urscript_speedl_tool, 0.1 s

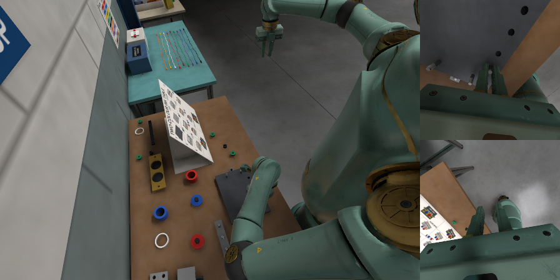R 232 485 948, 0 100 0, 100 0 6, 23. L 126 771 339, -1 100 0, 86 1 52, 9. Base. Camera 806, -7 76 65, 100 10 0

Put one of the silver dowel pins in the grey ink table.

speedl(in_tool([0.000, 0.000, 0.000, 0.00, 0.00, 0.00]), a=5) # right
rq_move(201) # right
speedl(in_tool([0.004, 0.001, 0.020, 0.00, 0.00, 0.00]), a=5) # left
rq_move(254) # left
set_base([0.000, 0.000, 0.00])
